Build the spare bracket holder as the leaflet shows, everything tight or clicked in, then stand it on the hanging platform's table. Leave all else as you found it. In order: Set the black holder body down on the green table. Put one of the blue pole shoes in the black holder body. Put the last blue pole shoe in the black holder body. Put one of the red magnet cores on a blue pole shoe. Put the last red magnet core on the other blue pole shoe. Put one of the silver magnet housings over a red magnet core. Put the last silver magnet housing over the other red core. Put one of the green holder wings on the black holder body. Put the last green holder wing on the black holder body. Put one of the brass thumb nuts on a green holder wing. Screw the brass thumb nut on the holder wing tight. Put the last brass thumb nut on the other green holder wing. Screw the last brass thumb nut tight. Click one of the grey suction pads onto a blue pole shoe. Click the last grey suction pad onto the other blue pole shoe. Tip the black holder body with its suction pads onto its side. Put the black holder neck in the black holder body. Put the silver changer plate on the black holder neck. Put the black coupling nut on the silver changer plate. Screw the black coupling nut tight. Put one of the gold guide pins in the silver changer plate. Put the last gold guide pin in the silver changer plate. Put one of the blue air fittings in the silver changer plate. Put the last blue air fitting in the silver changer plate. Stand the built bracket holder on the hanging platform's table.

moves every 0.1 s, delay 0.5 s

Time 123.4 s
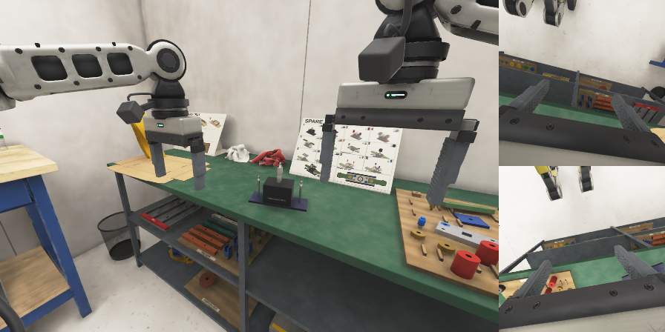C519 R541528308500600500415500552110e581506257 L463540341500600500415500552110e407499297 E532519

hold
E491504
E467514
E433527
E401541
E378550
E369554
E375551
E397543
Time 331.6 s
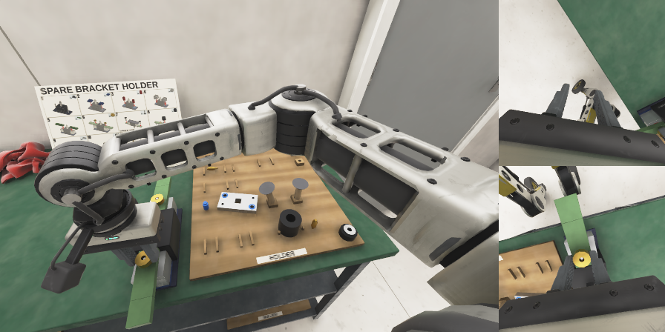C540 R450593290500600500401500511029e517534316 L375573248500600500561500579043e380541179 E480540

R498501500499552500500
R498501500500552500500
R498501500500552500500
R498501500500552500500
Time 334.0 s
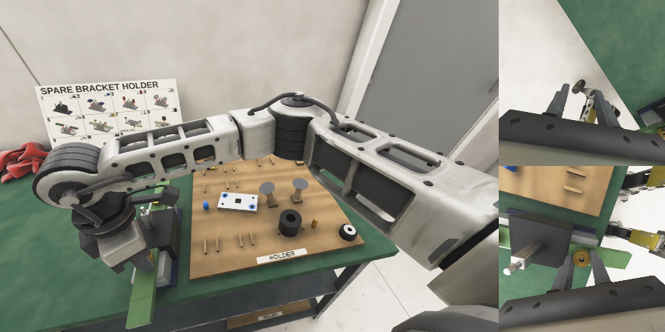C540 R450593290500600500563500422029e517537316 L375573248500600500561500579043e380541179 E480540

hold
hold
R500500499500493500500
R500500500500473500500
R499500500500454500500
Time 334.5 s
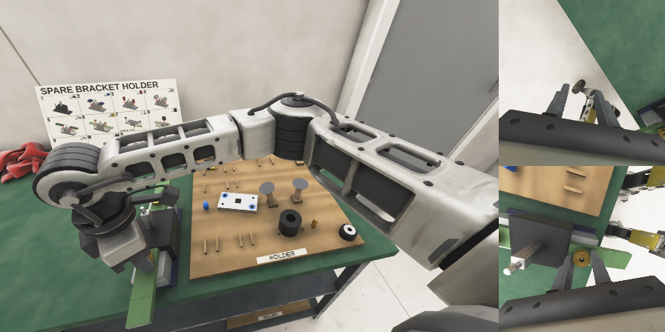C540 R450593290500600500563500422039e517537316 L375573248500600500561500579043e380541179 E480540

R499500500500447500500
R500500500500446500500
R500499500500446500500
R500499500500446501500
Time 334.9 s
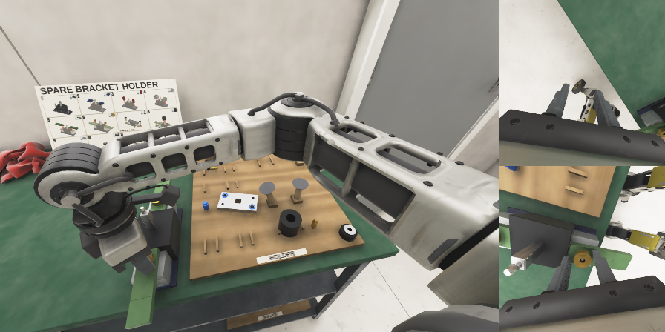C540 R450593290500600500570500429039e517537316 L375573248500600500561500579043e380541179 E480540

R500500500500446501500
R501500500500447500500
R500500500500447500500
R500500500500446500500
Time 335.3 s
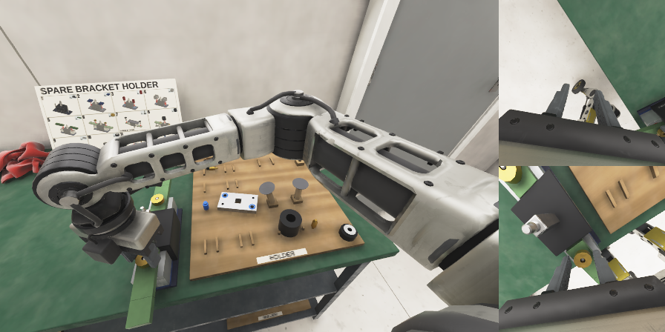C540 R450593290500600500599500511039e517536316 L375573248500600500561500579043e380541179 E480540

R500500500500446500500
R500500500500446500500
R500500500500446500500
R500500500500446500500
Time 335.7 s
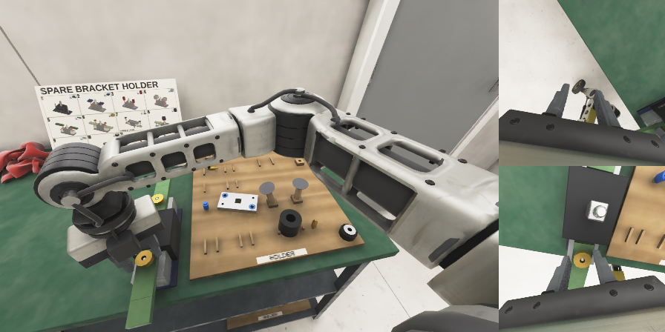C540 R450593290500600500560500580039e517535316 L375573248500600500561500579043e380541179 E480540

R500500500500446500500
R500500500500446500500
R500500500500447500500
R500500500499447500500
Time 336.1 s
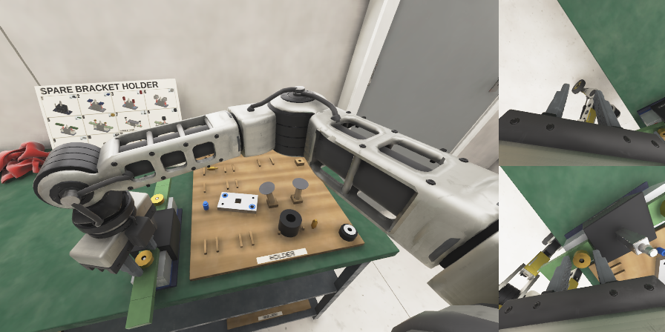C540 R450593290500600500492500600039e517535316 L375573248500600500561500579043e380541179 E480540

R500500500499446500500
R500500500500446500500
R500500500500446500500
R500500500500446500500
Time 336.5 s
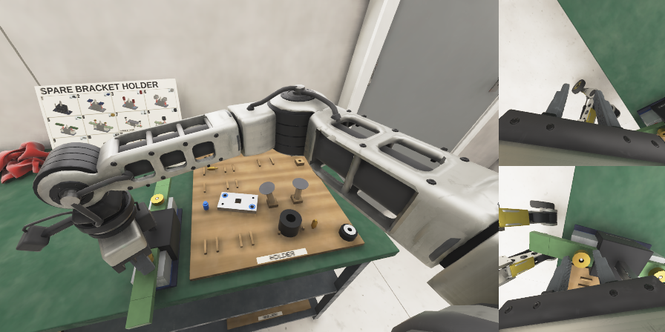C540 R450593290500600500416500554039e517534316 L375573248500600500561500579043e380541179 E480540

R500500500500446500500
R500500500500446500500
R500500500500446500500
R500500500500447500500
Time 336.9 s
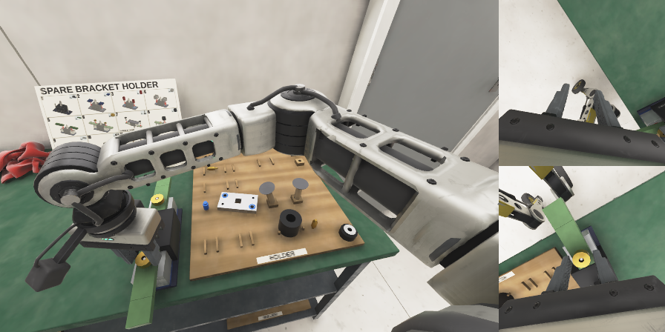C540 R450593290500600500401500485039e517534316 L375573248500600500561500579043e380541179 E480540

R500500500500447500500
R500500500500453500500
R500500500500473500500
hold
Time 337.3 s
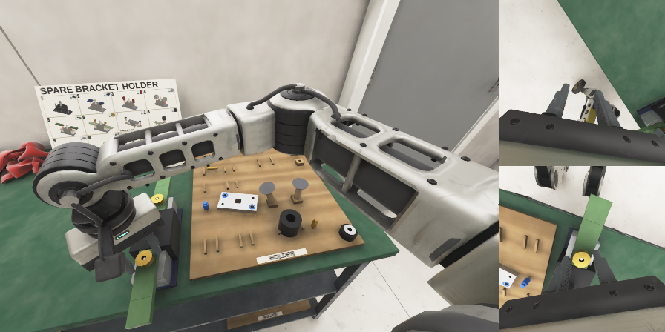C540 R450593290500600500444500417039e517534316 L375573248500600500561500579043e380541179 E480540

R500500500500499500500
hold
hold
R500500500500500500481
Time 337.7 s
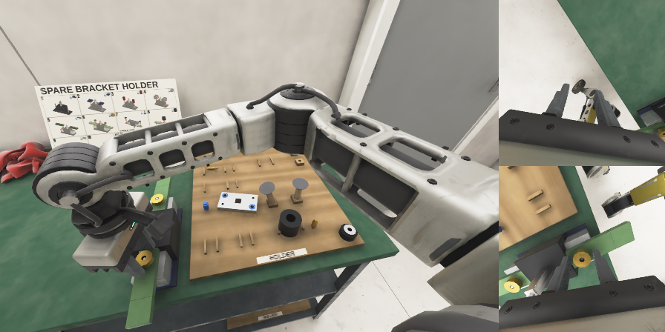C540 R450593290500600500513500401039e517533316 L375573248500600500561500579043e380541179 E480540

hold
hold
hold
R500500500500507500500
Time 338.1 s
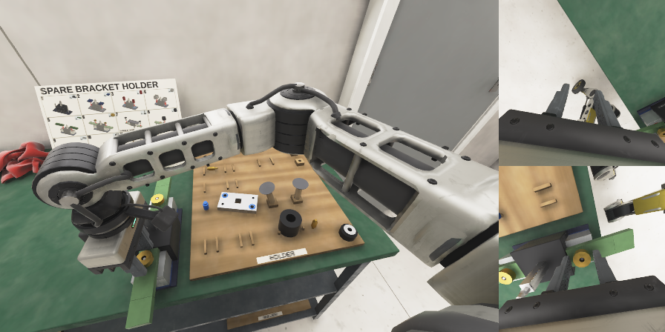C540 R450593290500600500516500401034e517533316 L375573248500600500561500579043e380541179 E480540

R500500500500528500500
R500500500500546500500
R500500500500553500500
R500500500500554500500
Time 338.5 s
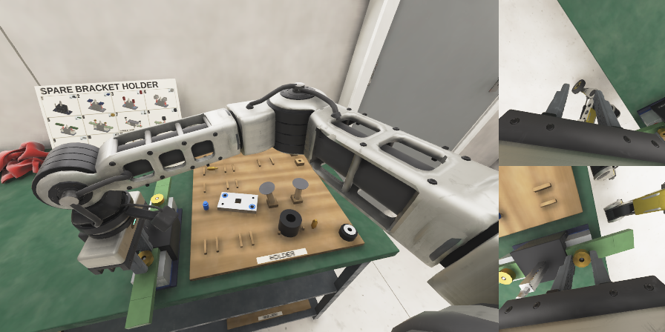C540 R450593290500600500516500401029e517533316 L375573248500600500561500579043e380541179 E480540

R500500500500554500500
R500500500500554500500
R500500500500554500500
R499500500500554500500
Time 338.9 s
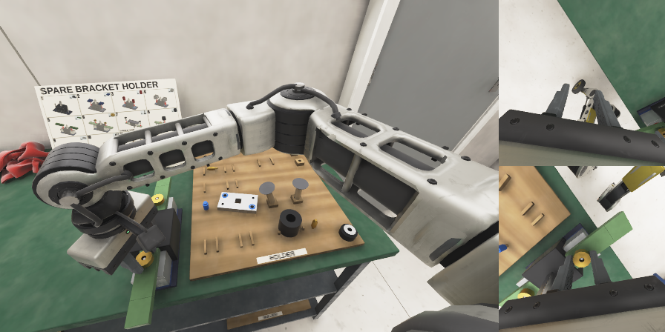C540 R450593290500600500449500414029e517534316 L375573248500600500561500579043e380541179 E480540

R499500500500553500500
R499500499500553500500
R499500500500554500500
R499500500500554500500
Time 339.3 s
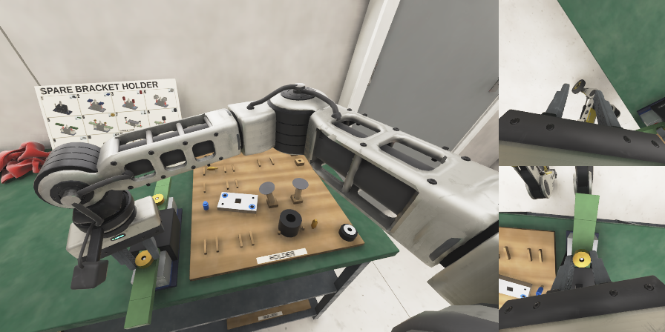C540 R450593290500600500405500469029e517534316 L375573248500600500561500579043e380541179 E480540

R499500500500554500500
R499500500500554500500
R498500500500554500500
R498500500500554500500
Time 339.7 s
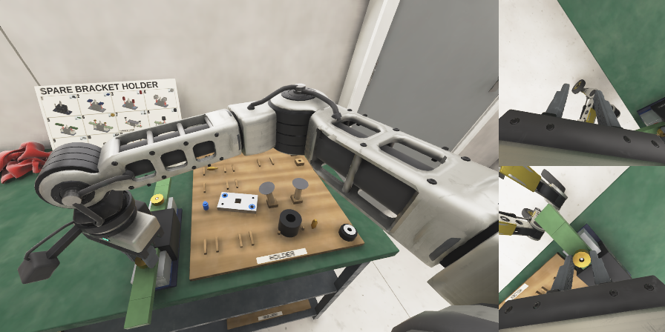C540 R450593290500600500412500548029e517534316 L375573248500600500561500579043e380541179 E480540

R498500500500554500500
R498500500500554500500
R498500500500554500500
R498500501500554500500
